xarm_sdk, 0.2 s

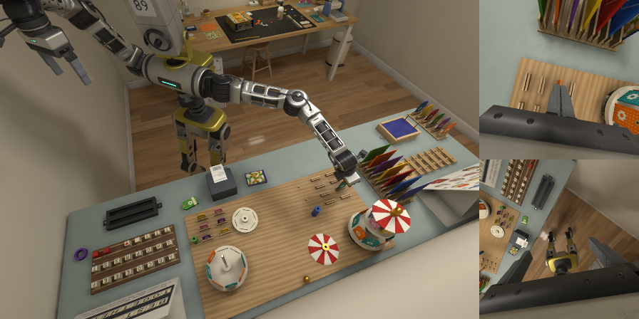R 398 -67 566, 0 0 -100, 0 -100 0, 110. L 68 817 100, -30 30 -90, 70 71 0, 1. Base. Camera 682 620 921, -51 -27 -82, -44 90 -2
right.set_servo_cartesian([397.5, -66.7, 565.6, -179.9, -0.1, -0.1])
right.set_gripper_position(850)
left.set_servo_cartesian([68.1, 817.3, 100.2, -179.9, -25.2, 135.5])
left.set_gripper_position(7)
base.move(0.0, 0.0, 0.0)

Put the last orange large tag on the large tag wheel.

right.set_servo_cartesian([397.5, -66.7, 565.5, -179.9, -0.1, -0.1])
left.set_servo_cartesian([68.2, 817.3, 104.2, -180.0, -25.2, 135.5])
left.set_gripper_position(3)
